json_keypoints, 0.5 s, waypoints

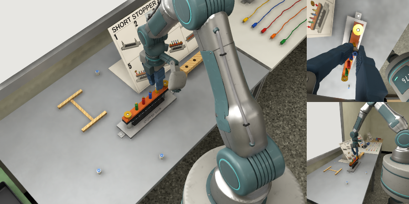R 502 -108 137, -11 -2 -99, -99 -9 12, 13. Camera -98 416 1187, 43 -36 -82, -64 -77 0
{"arm": {"points": [515.4, -106.2, 255.9, 518.0, -106.8, 134.8, 485.2, -109.8, 138.6]}}

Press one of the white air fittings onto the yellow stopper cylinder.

{"arm": {"points": [507.9, -107.9, 254.8, 511.8, -108.0, 134.4, 491.5, -109.9, 135.5]}}
